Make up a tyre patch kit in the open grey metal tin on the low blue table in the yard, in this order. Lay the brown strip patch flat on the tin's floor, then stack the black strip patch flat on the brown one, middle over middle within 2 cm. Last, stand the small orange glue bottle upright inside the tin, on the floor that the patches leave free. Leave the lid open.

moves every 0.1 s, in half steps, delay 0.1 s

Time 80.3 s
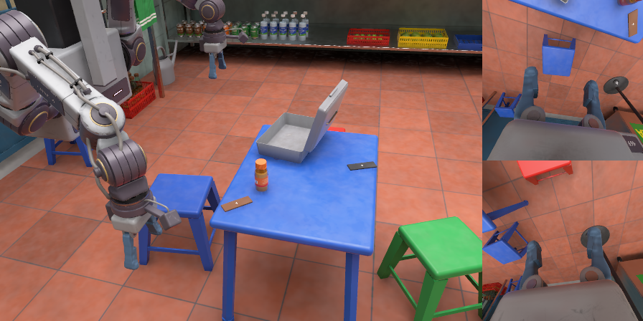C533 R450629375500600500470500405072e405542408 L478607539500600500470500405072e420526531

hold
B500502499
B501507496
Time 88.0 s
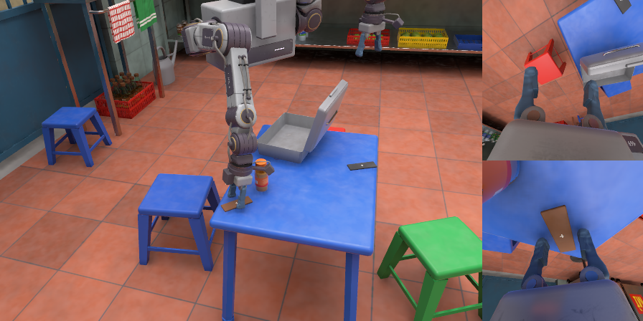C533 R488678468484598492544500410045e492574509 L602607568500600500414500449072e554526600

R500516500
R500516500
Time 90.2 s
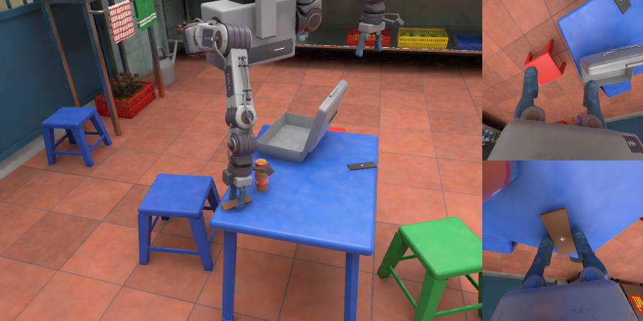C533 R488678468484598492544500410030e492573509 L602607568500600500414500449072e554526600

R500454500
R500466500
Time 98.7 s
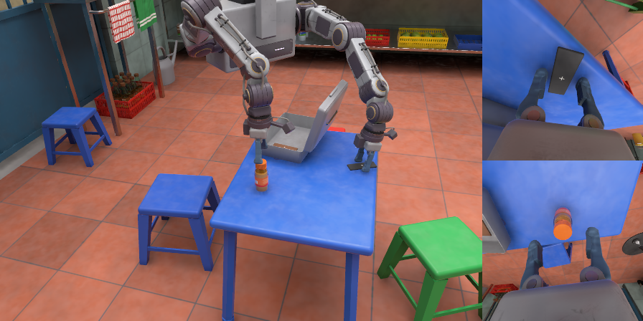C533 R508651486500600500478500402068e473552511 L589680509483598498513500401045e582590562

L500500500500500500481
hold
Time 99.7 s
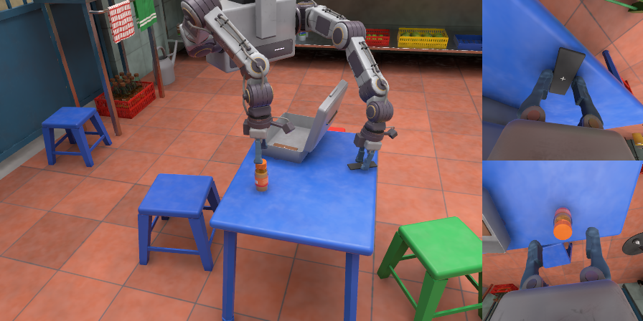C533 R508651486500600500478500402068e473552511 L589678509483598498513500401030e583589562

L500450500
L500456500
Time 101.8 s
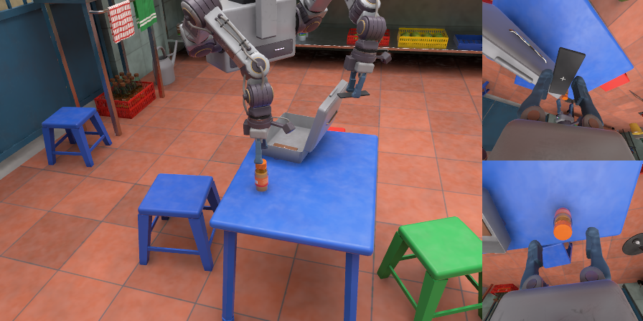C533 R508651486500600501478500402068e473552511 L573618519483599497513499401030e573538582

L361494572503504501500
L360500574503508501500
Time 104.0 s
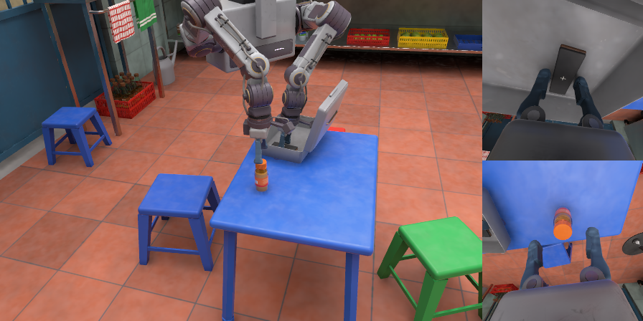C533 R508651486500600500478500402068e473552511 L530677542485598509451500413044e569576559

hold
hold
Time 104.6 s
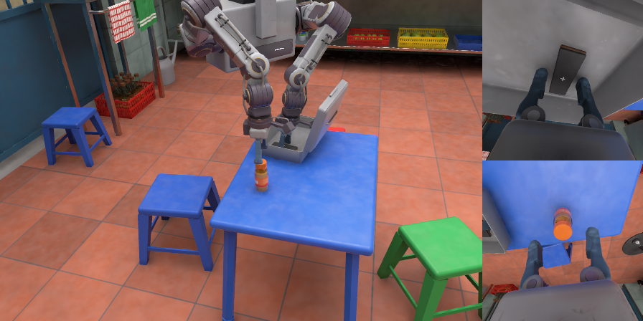C533 R508652486500600501478500402066e474553511 L529676542485598509451500413045e570575559

R501572502 L502394499
R501572502 L502372499498504496500
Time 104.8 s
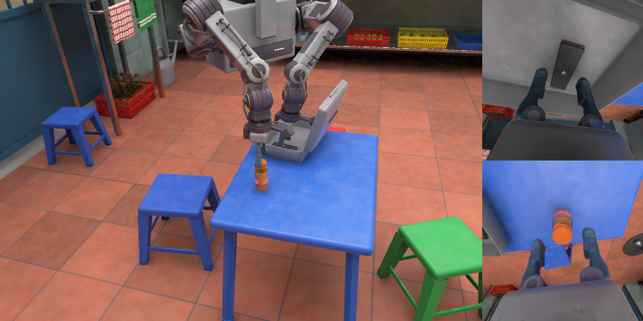C533 R508655486500600501478501402056e475555510 L529672542485598509451500413045e571573560

R501564502 L500360500498506495527
R498550501 L500352500498506495500
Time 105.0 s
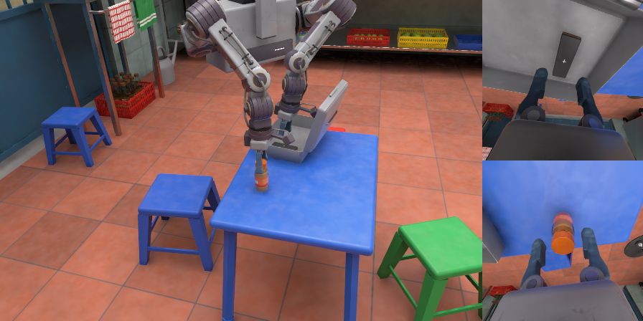C533 R508662486500600501478501402056e477561508 L530660542486599508450500413045e573562564

R498536501500500500479 L500350500498506495500
R498522501 L504348500498508495500
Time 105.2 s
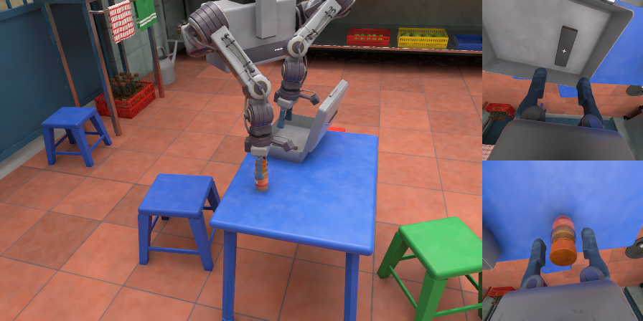C533 R508666486500600501478501402056e478562507 L530652542487599507449500414051e573558566

L511350500498508495500
L531358502498508495500
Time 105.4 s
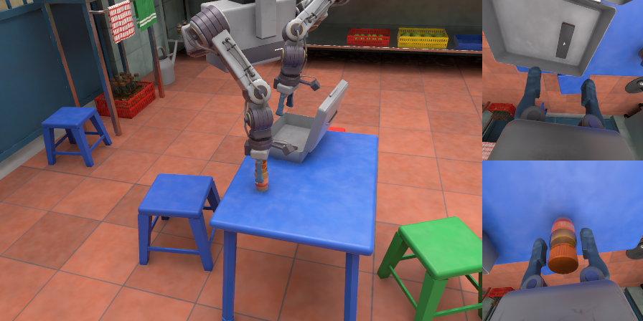C533 R508668486500600501478501402045e478564506 L530637542489599506447499415071e574547573

L555370502497508493500
L589394503
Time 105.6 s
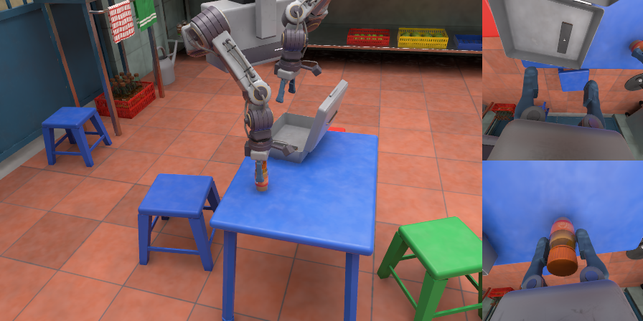C533 R508668486500600501478501402039e478564506 L531628542490599505446499416072e574544576

L615420504497506493500
R500500500500500500495 L635450504498508495500
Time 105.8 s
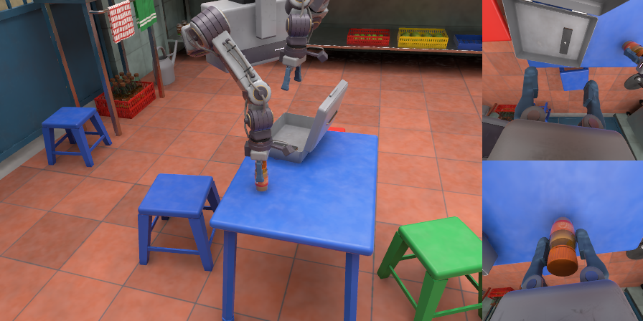C533 R508668486500600501478501402039e478564506 L537619542492600504444499417072e577539583

L644470505497508493500
L650482504497508493500
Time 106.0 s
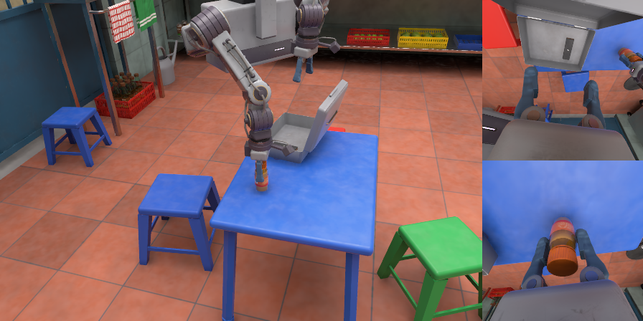C533 R508668486500600501478501402039e478564506 L547614542493600503442499418072e580536588

L653488505497506493500
R500490500 L650492504497506493500
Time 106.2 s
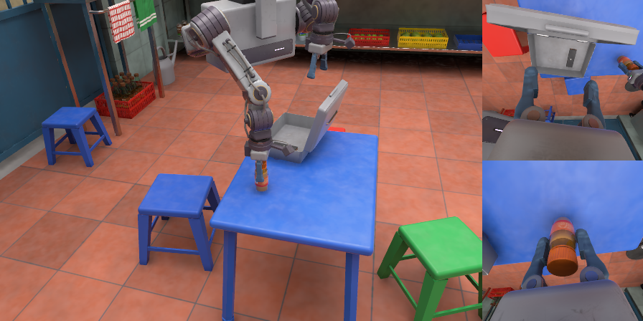C533 R508668486500600501478501402039e478564506 L558612542495600503441499420072e584535593

R500478500 L646492504497506493500
R502460499 L631492504498506495500
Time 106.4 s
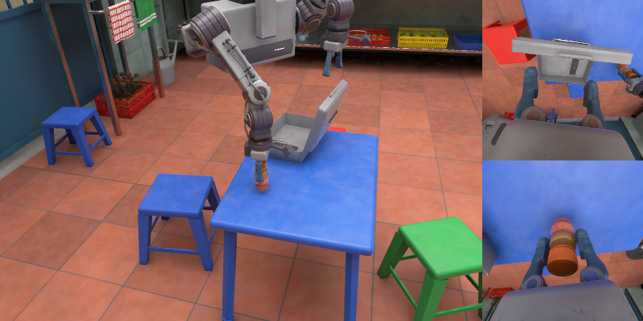C533 R508668486500600501478501402039e478564506 L570612543496600502439499421072e587535597

R499450498 L613492503498506495500e521504517
R500452500500500500500 L587496503
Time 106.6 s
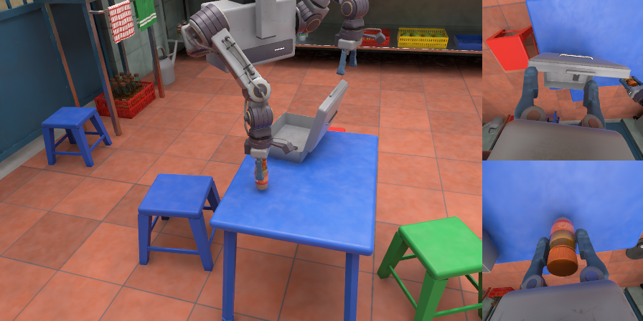C533 R508666486500600501478501402039e477562507 L581611543498600501438499422072e589535599

R499460498 L564498502
R500474500 L538500503498502496500
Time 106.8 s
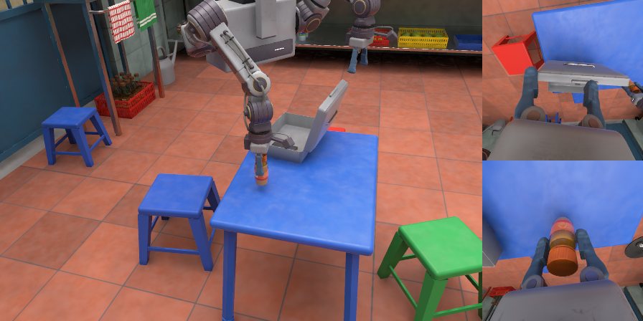C533 R508661486500600501478500402039e476559508 L588610543498600500437499423072e590535600

L520500500
hold
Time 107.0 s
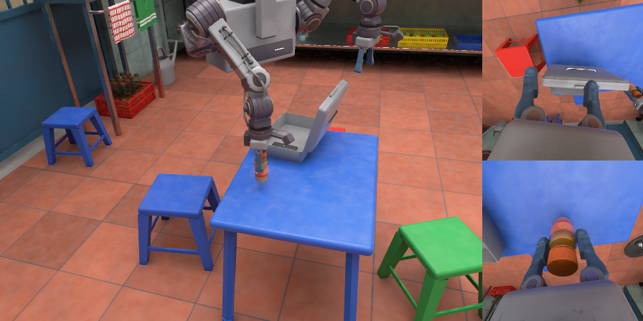C533 R508659486500600501478501402039e476557509 L592610543499600500436500423072e591535600

hold
hold
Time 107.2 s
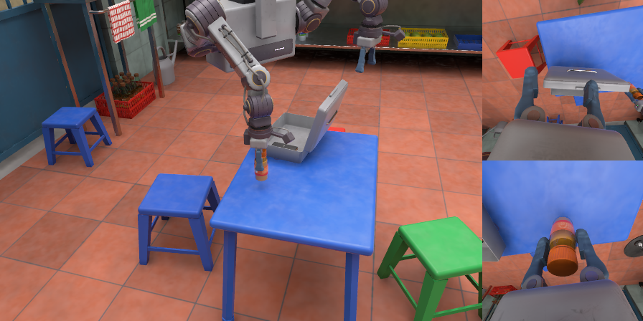C533 R508658486500600501478501402039e476557509 L593610543500600500436500423072e591535601

hold
R504482509500498500500
R510464524
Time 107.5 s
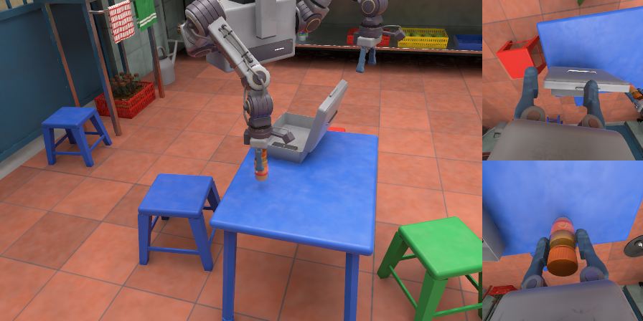C533 R508658486500600501478501402039e476557509 L593610543500600500436500423072e591535601

R522440549500494500500
R533430575500492500500
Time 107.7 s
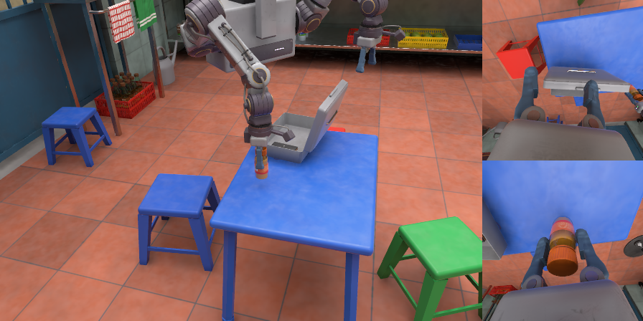C533 R508656487500600500479500402039e475555510 L593610543500600500436500423072e591535601

R545434603500490500500
R554450623500488500500
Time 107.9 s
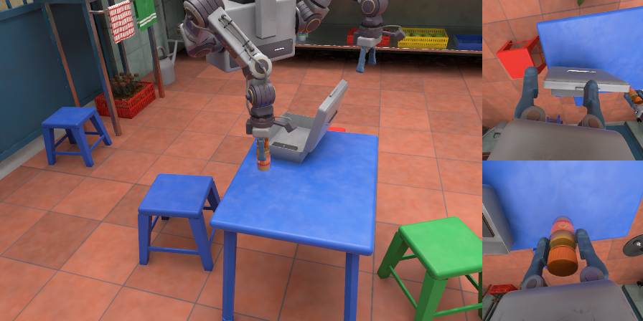C533 R510651492500600500480500402039e475551513 L593610543500600500436500423072e591535601

R558468636501488502500e532468538
R560484642503488501500
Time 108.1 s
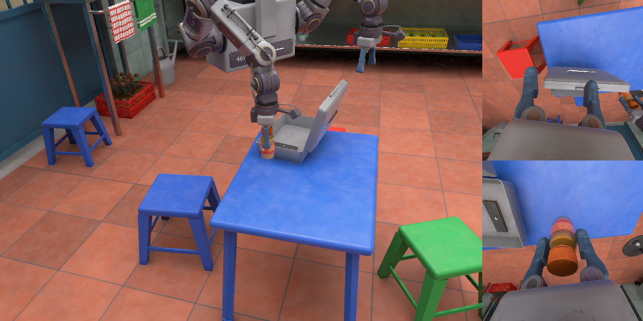C533 R514646500500600500483500401039e476546516 L593610543500600500436500423072e591535601

R561494644503488501500
R561498644502488499500
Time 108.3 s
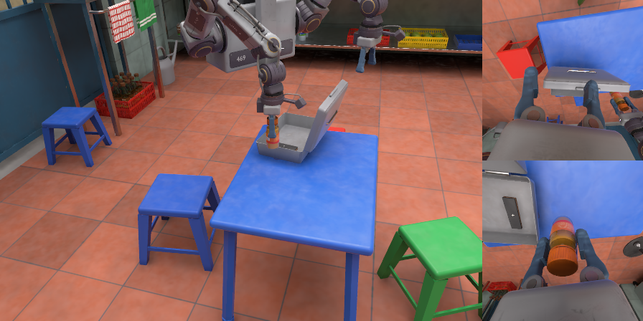C533 R519645511500600500486500401039e479544519 L593610543500600500436500423072e591535601

R562500645502488499500
R562500647502488499500
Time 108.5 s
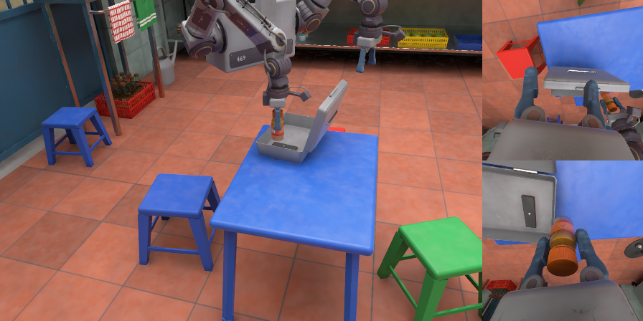C533 R524644522500600500489500401039e484543522 L593610543500600500436500423072e591535601

R561506648502488499500
R559514644502488499500
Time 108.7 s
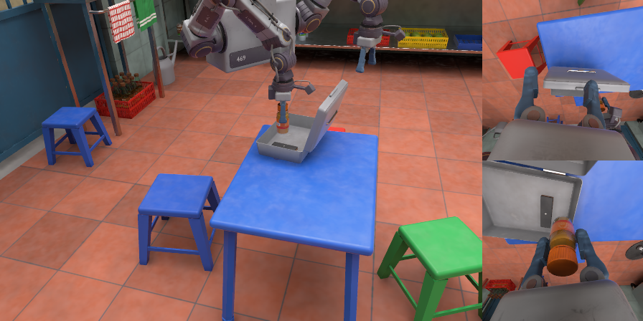C533 R529644533500600500492500400039e490543526 L593610543500600500436500423072e591535601

R552536628502488499500
R545560607502490499500e587558538
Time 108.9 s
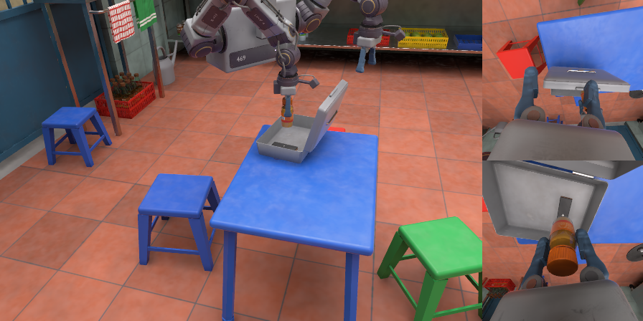C533 R533645544500600500496500400039e497544531 L593610543500600500436500423072e591535600

R532578578502492499500e579582511
R521586552502492499500e565596489
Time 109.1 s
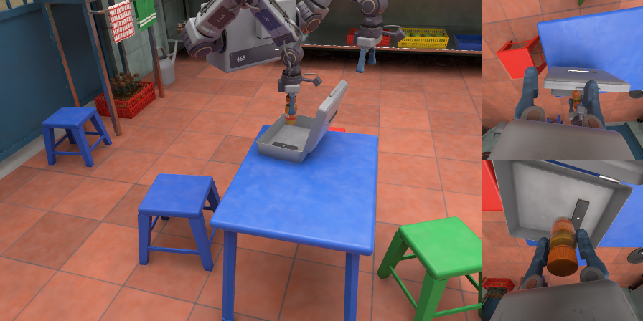C533 R537649554500600500499500400039e504547535 L593610543500600500436500423072e591535601

R510582528e548596479
R504574514500494500500e532584477 L500500500
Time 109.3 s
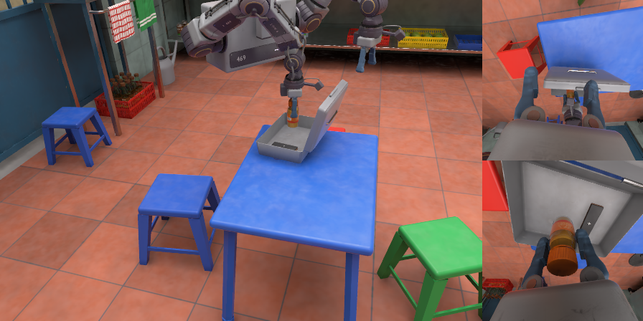C533 R540657559499600500501500400039e511558534 L593610543500600500436500423072e591535600

R501558506e520568480
R501544502499496498519e513552485
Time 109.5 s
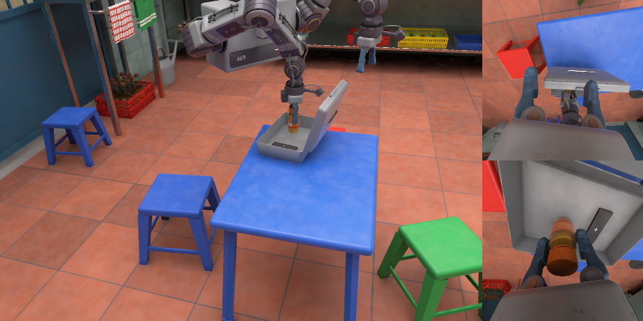C533 R540662560499600501502501400039e513561533 L593610543500600500436500423072e591535601

R501526502
R500514500
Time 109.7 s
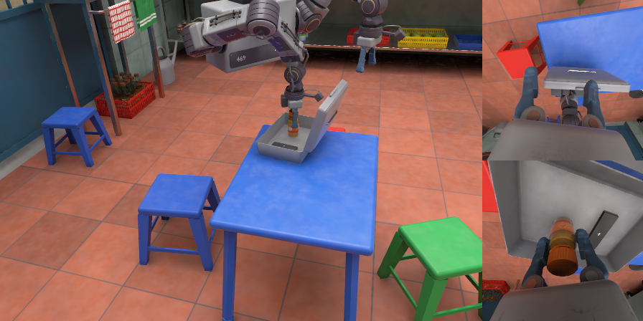C533 R540666560500600500503500400039e514566532 L593610543500600500436500423072e591535601

hold
hold
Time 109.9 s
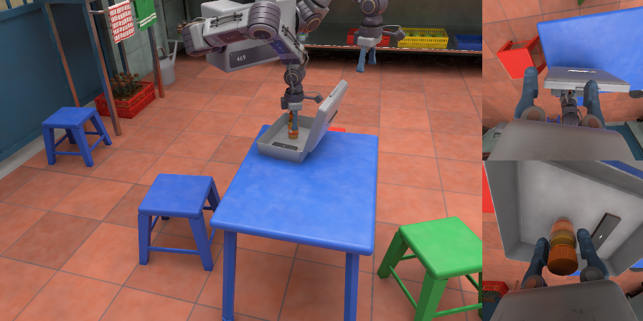C533 R540667560500600500504500400047e514568531 L593610543500600500436500423072e591535601

hold
hold
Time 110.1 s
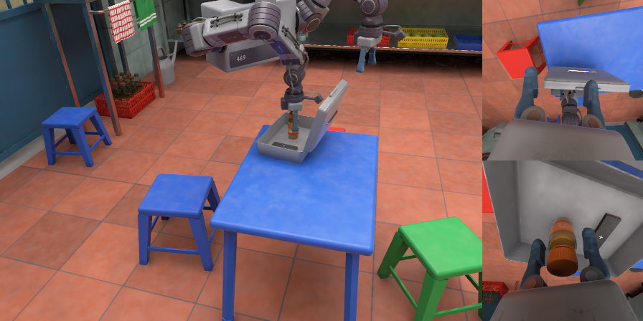C533 R540667560500600500504500400058e514568531 L593610543500600500436500423072e591535601

hold
R500484500500500500514e492496491
R500466500e484490483
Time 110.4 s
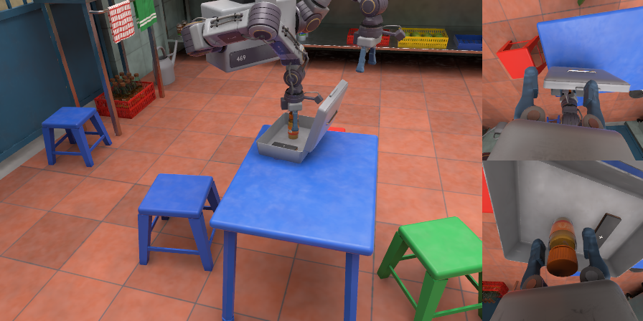C533 R540667560500600500504500400058e514568531 L593610543500600500436500423072e591535601

R500436500e474472481
R499412498
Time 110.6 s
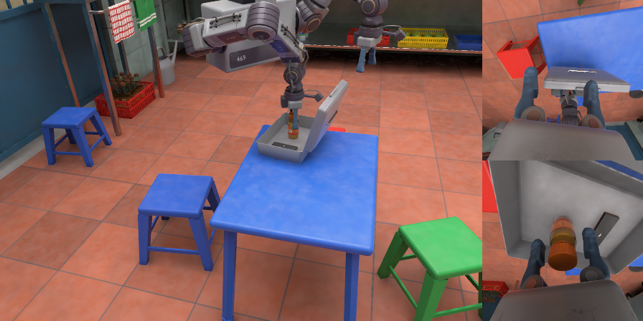C533 R540664560500600500504500400061e513567530 L593610543500600500436500423072e591535601

R496396502
R489390505
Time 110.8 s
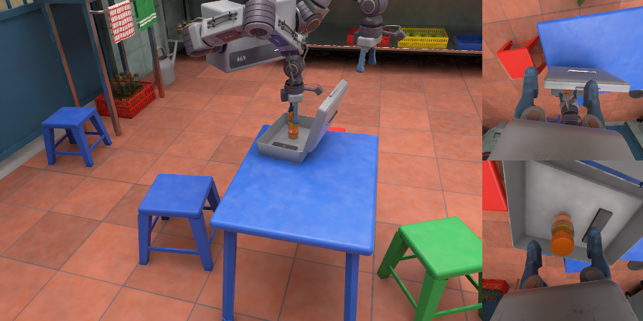C533 R540657560501600500504500400072e511564529 L593610543500600500436500423072e591535601

R481402511
R474420516
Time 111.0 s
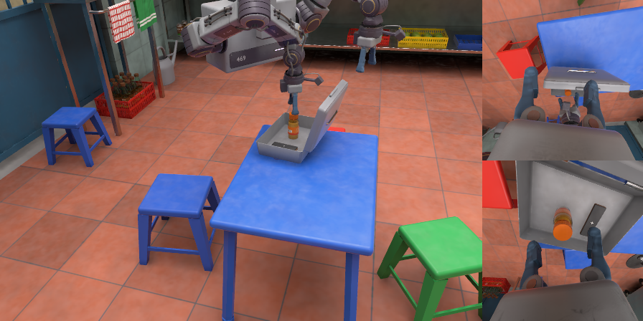C533 R539649561501600500504500400072e508559528 L594610543500600500436500423072e591535601

R472442515
R477460512
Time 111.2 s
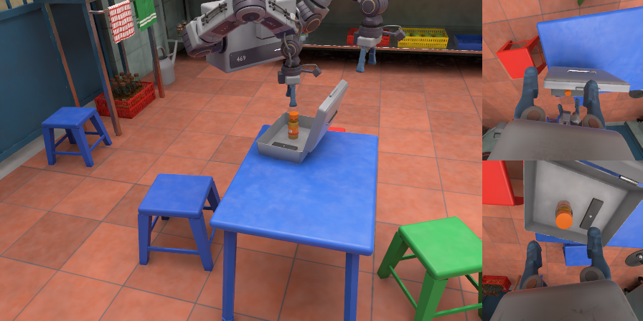C533 R537642562501600500504500400072e504554528 L593610543500600500436500423072e591535601

R484478509
R492488506501500502500
